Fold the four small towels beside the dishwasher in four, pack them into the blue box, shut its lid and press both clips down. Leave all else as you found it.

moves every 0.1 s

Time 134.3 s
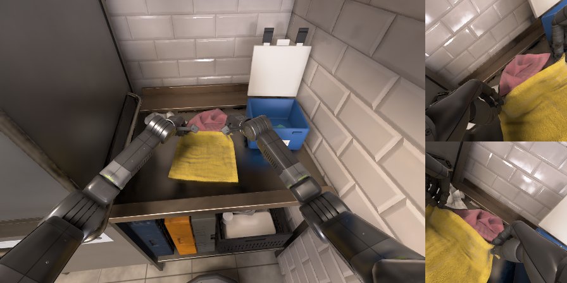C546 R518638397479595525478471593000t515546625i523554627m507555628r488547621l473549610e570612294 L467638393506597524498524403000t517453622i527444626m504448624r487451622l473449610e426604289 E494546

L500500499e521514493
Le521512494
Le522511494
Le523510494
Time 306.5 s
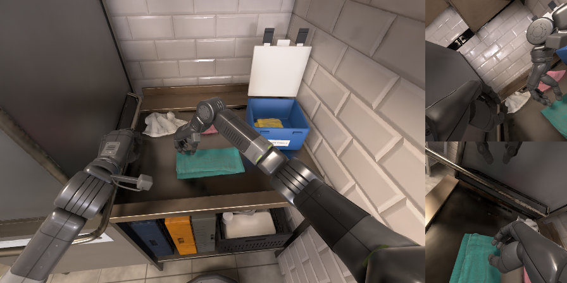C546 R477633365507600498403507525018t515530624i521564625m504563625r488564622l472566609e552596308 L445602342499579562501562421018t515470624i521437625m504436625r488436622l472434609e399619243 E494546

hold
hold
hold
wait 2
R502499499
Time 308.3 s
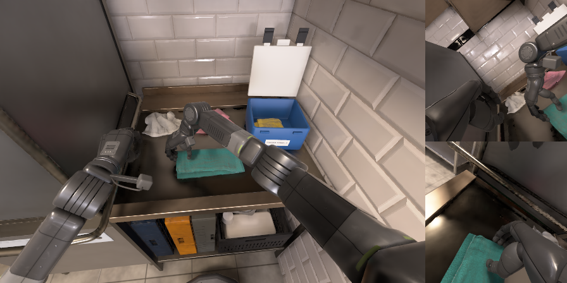C546 R470643365515599499401515501040t515519624i521574625m504574625r488575622l472577609e539588311 L445601341499579562501562421018t515470624i521437625m504436625r488436622l472434609e399619243 E494546

R495513499e487491501
R496514499e490495499
R498511499e493498499
R500506499e496498501
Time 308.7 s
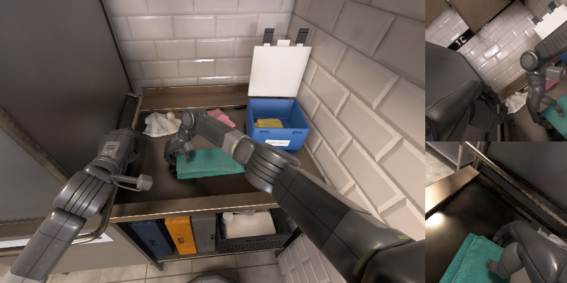C546 R468649365516599500401516499040t515519624i521574625m504574625r488575622l472577609e535586311 L445601341499579562501562421018t515470624i521437625m504436625r488436622l472434609e399619243 E494546

R501503499e497500501
R501501499
hold
hold
R503501499500500499500t500505500i500496500m500495500r500495500l500495500
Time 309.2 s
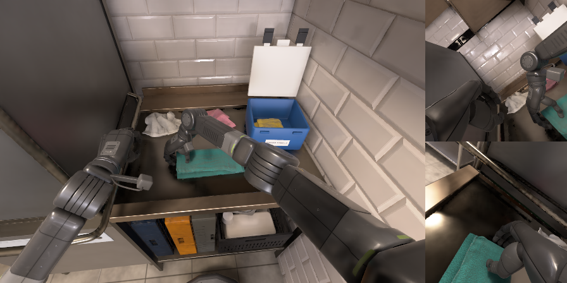C546 R468649365515599500401515499040t515519624i521574625m504574625r488575622l472577609e534585311 L445601342499579562501562421018t515470624i521437625m504436625r488436622l472434609e399619243 E494546

R504501499500500498500
R504501499500500498500t500505500r500495500l500495500e501496502
R504501499500500498500t500504500i500497500m500495500r500495500l500495500
R505501499500500498500t500504500i500497500m500495500r500495500l500495500
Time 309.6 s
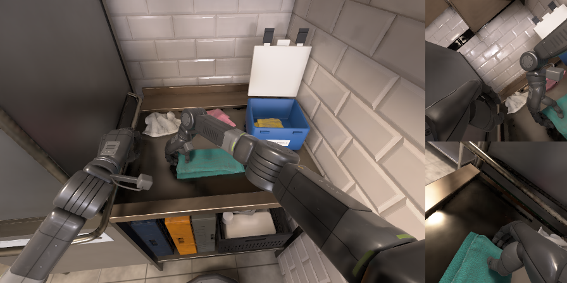C546 R469649365517598500402517498029t515525624i521569625m504568625r488568622l472570609e534584312 L445601342499579562501562421018t515470624i521437625m504436625r488436622l472434609e399619243 E494546

R505501499500500498500t500504500m500495500r500495500l500495500
R505501499500500498500t500504500i500497501m500495500r500495500l500495500e502496502
R505501499500500498500t500504500m500495500r500495500l500495500e502495503
R505501499500500498500t500504500i500497500m500495500r500495500l500495500e501497501
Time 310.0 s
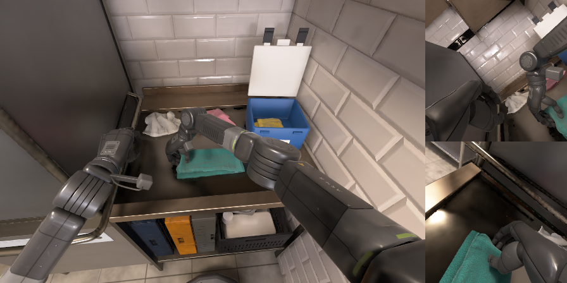C546 R470649365520598500402520498020t515529624i521566625m504562625r488562622l472563609e535582313 L445601342499579562501562421018t515470624i521437625m504436625r488436622l472434609e399619243 E494546

R506502499500500498500t500504500i500495500m500495500r500495500l500495500e501498501
R506502499500500498500t500504500i500495500m500495500r500495500l500495500e501498501
R505502499500500498500t500505500m500495500r500495500l500495500e500498500
R505502499500500498500t500505500i500496500m500495500r500495500l500495500e500497501
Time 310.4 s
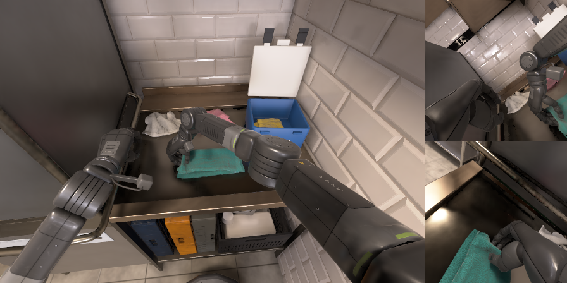C546 R471649365522598500402522498011t515533625i521560625m504556626r488556622l472557609e535581313 L445601342499579562501562421018t515470624i521437625m504436625r488436622l472434609e399619243 E494546

R505502499t500505500i500496500m500494500r500495500l500495500e501497501
R505502499500501498500t500506499i500496500m500494499r500495500l500495500
R505502499t500507499i500495500m500493499r500495500l500494500
R505502499500500499500t500503499i500495500m500492499r500495500
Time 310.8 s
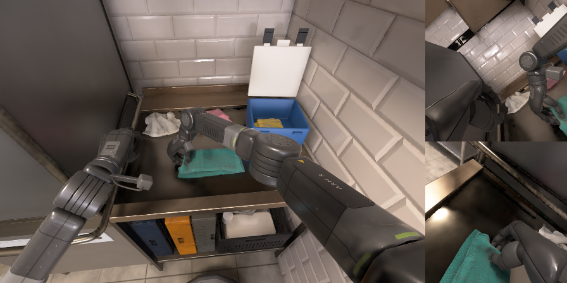C546 R472649365523597500403523499007t514533625i521557626m504553627r488550622l472551609e535580314 L445601342499579562501562421018t515470624i521437625m504436625r488436622l472434609e399619243 E494546

Ri500494500m500497499
Ri500493499m500498498
Ri500493499
Rt501506499m500497499
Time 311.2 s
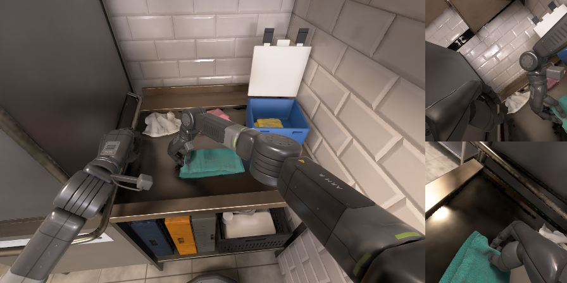C546 R472649365524597500403524498007t515530626i522552626m504552626r488547622l472549609e536580314 L445601342499579562501562421018t515470624i521437625m504436625r488436622l472434609e399619243 E494546

Rt502520494i499492496m501493497
Rt504533487i498485493m501489495
Rt505543480i497480490m501487493
Rt505540480
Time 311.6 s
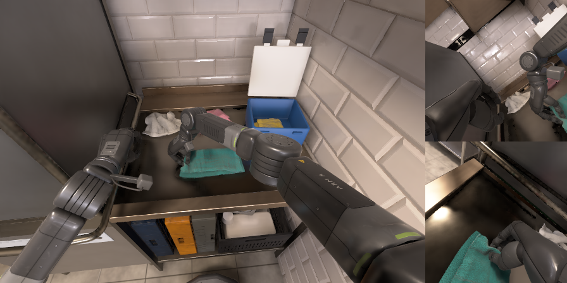C546 R472649365524597501403524498002t515535625i522552626m503551626r488547622l472549609e536580314 L445601342499579562501562421018t515470624i521437625m504436625r488436622l472434609e399619243 E494546

hold
Rt505538481i497478490
hold
R502501498t505538481m503487494
R503497499500500501500i498477489
R504493499500500503500t506538481
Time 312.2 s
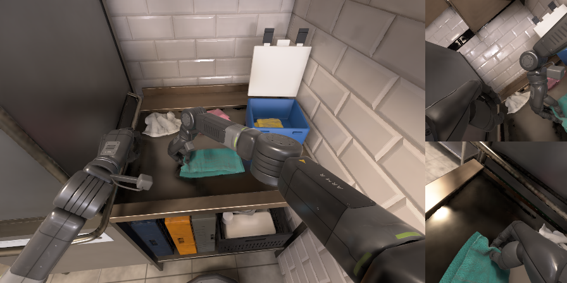C546 R472649365523597501403523498000t514536624i520553626m502550626r488547622l472549609e537580314 L445601342499579562501562421018t515470624i521437625m504436625r488436622l472434609e399619243 E494546

R505487499500500506500t506538481m503487493
R506484499500500507500
R507483500499500508500e522498504
R508484500499500508500m501486492
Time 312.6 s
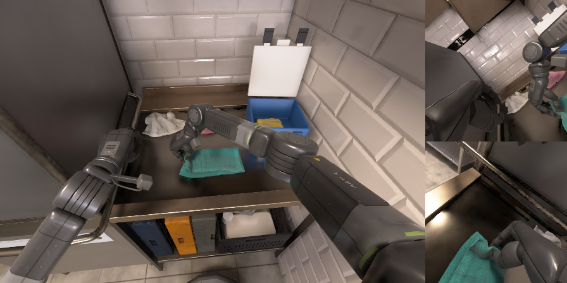C546 R474643365514599500401514498000t515537624i522553626m505551627r488547622l472549609e546580316 L445601341499579562501562421018t515470624i521437625m504436625r488436622l472434609e399619243 E494546

R511485500500500508500
R512486500500500508500 L501499499
R513486500500500508500
R512487500500500508500
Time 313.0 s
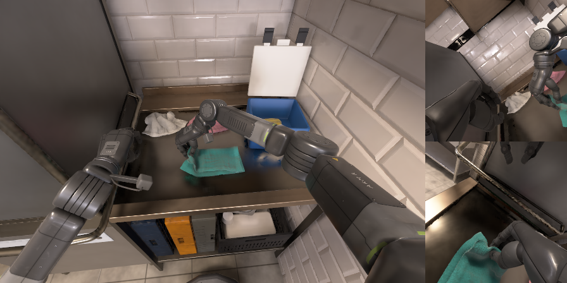C546 R478637366502600500400502498000t514537624i521553626m502551627r488547622l472549609e557581316 L445601341499579562501562421018t515470624i521437625m504436625r488436622l472434609e399619243 E494546

R510490500499500506500
R506493499499500504500
R503496499
hold
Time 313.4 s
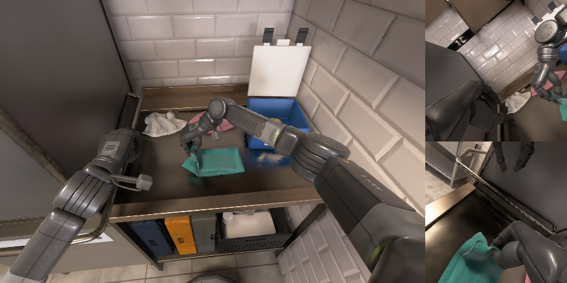C546 R480634366495600500400495498000t514537624i521553626m502551627r488547622l472549609e562582316 L445601341499579562501562421018t515470624i521437625m504436625r488436622l472434609e399619243 E494546

hold
hold
hold
Re498507497
Re495515494
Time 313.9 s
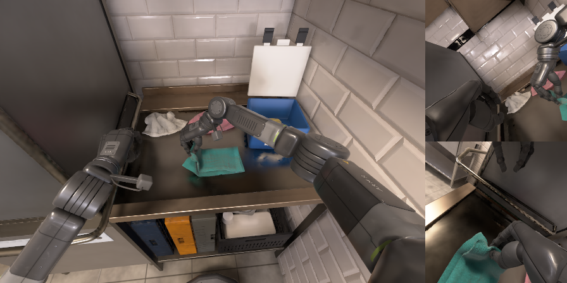C546 R480634366495600499400495498000t514537624i521553626m502551627r488547622l472549609e561583315 L445601341499579562501562421018t515470624i521437625m504436625r488436622l472434609e399619243 E494546

Re493518492
Re491518491
Re489517491
Re488516491
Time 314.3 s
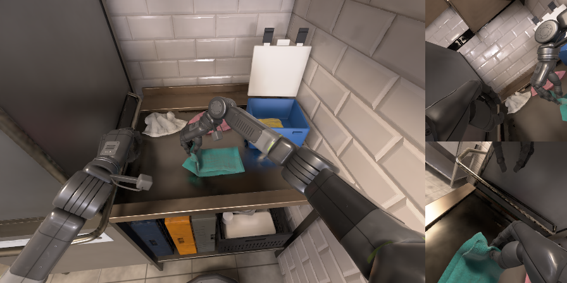C546 R480634366495600499400495498000t514537624i521553626m502551627r488547622l472549609e557591312 L445601341499579562501562421018t515470624i521437625m504436625r488436622l472434609e399619243 E494546

Re486516491
Re485515490
Re484514490
R500498499e484511491
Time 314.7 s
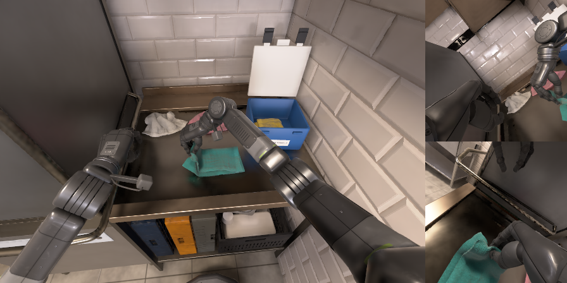C546 R480634366495600499400495498000t514537624i521553626m502551627r488547622l472549609e551598308 L445601341499579562501562421018t515470624i521437625m504436625r488436622l472434609e399619243 E494546

Re489507494
hold
hold
R507498500501500502500
